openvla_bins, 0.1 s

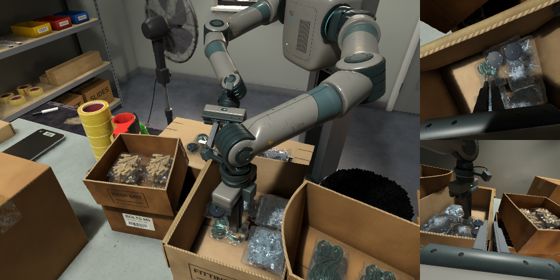R 4 50 796, -29 86 -43, -94 -16 30, 14. L 65 217 714, 5 80 59, 54 -52 66, 7. Camera 714, -5 -81 -59

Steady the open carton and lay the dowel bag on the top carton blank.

128 128 128 128 128 128 23 128 120 122 128 128 128 17
